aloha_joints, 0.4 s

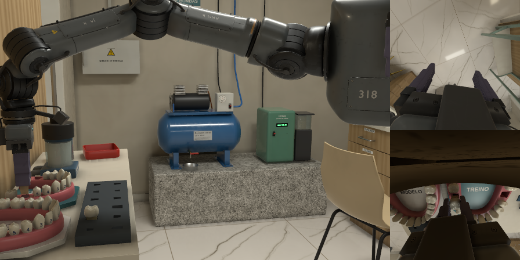R joints -45 116 4 58 -61 38 127, 386 -747 78, 0 0 -100, -73 -68 0, 26. L joints 158 13 -114 118 -48 55 -158, 321 12 320, 0 0 -100, 0 -100 0, 94. Torso joints 548. Base. Camera 1015 -56 333, -90 -40 -17, -41 91 0
[2.753, 0.228, -1.991, 2.054, -0.840, 0.954, -2.763, 1.00, -0.777, 2.031, 0.076, 1.013, -1.060, 0.658, 2.215, 0.27, 0.548, 0.000, 0.000, 0.000]

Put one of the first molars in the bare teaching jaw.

[2.753, 0.228, -1.991, 2.054, -0.840, 0.954, -2.763, 1.00, -0.843, 2.013, 0.108, 1.015, -1.005, 0.641, 2.246, 0.17, 0.548, 0.000, 0.000, 0.000]
